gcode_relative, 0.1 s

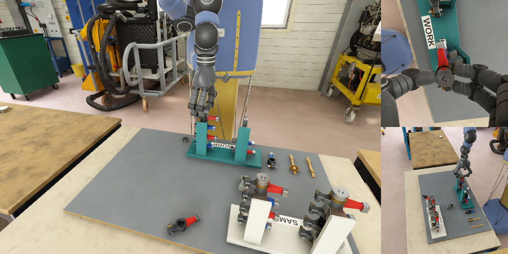R 676 -159 192, 0 0 -100, 87 -49 0, 26, tips 0 -25 158, 15 23 160, -15 23 160. Base. Camera 1342 -215 525, -86 0 -51, 1 100 -1

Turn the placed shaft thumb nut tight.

G91 G1 X0.7 Y-1.2 Z-0.1 A0.0 B0.0 C2.6 S24.6
